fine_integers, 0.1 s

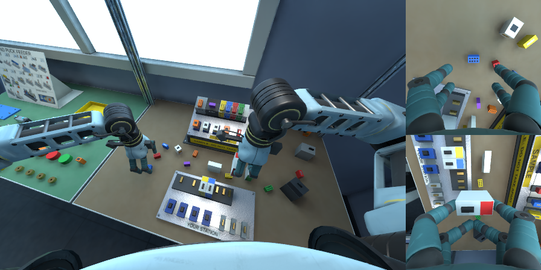R 298 -140 187, 1 -1 -100, 94 -34 1, 47, tips 19 -30 130, 19 34 131, -19 5 124, -19 -6 124. L 389 189 84, 0 0 -100, 100 -6 0, 68, tips 18 42 131, 19 -42 131, -19 -43 131, -19 42 131. Base. Camera 128 -5 553, 62 -5 -78, -7 -100 0
29757,-13960,18736,25621,17930,3,4692,1882,-2960,13039,1857,3352,13115,-1857,534,12417,-1857,-552,12426,38917,18925,8407,22868,21525,-72,6843,1840,4231,13126,1857,-4232,13137,-1857,-4254,13148,-1857,4249,13139,0,0,0

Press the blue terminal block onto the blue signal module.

26309,-9030,14499,25755,18042,-5,3210,1876,-7,12035,1857,-1131,11220,-1857,-738,11724,-1857,723,11720,38937,19080,8343,22867,21540,-8,6852,1840,4212,13126,1857,-4258,13137,-1857,-4220,13148,-1857,4214,13140,1,11,1
